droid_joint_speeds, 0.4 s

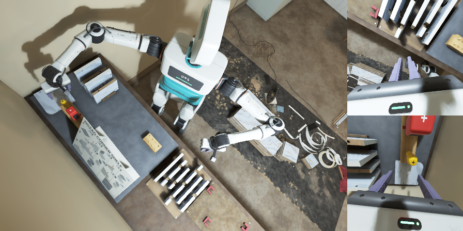R joints 117 63 -122 65 -89 87 -66, 497 -593 200, 2 -22 -98, 91 -40 11, 90. L joints 115 68 -109 120 -80 89 -112, 382 301 184, 0 0 -100, 30 -96 0, 19. Torso joints 389. Base. Camera 734 39 1317, -37 0 -93, -44 88 18

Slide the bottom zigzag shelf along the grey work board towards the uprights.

[-0.52, -0.05, -0.07, -0.43, -0.14, -0.60, -1.16, 0.22, 0.00, 0.00, 0.00, 0.00, 0.00, 0.00, 0.00, 0.85, 0.000, 0.000, 0.000, 0.000]
